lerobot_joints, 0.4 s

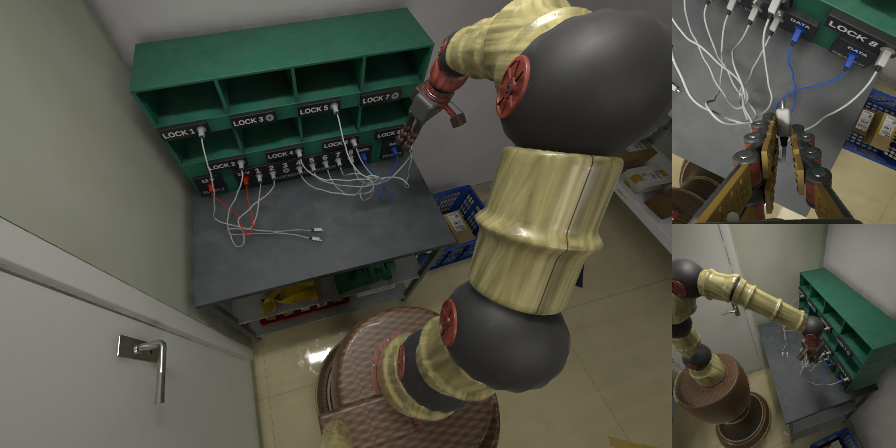R joints 23 5 25 91 13 52 -59, 587 -180 1096, 19 12 -98, 47 -88 -2, 12. Torso joints 223. Base. Camera 41 172 1698, 48 -13 -87, -26 -97 0
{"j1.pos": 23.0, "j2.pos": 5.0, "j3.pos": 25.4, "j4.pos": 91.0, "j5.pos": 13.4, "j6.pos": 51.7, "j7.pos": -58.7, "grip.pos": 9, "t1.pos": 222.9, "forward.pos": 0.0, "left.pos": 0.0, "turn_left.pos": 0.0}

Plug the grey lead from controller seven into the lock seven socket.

{"j1.pos": 20.1, "j2.pos": 14.6, "j3.pos": 20.9, "j4.pos": 79.2, "j5.pos": 7.0, "j6.pos": 52.0, "j7.pos": -25.9, "grip.pos": 0, "t1.pos": 222.9, "forward.pos": 0.1, "left.pos": 0.0, "turn_left.pos": 0.0}
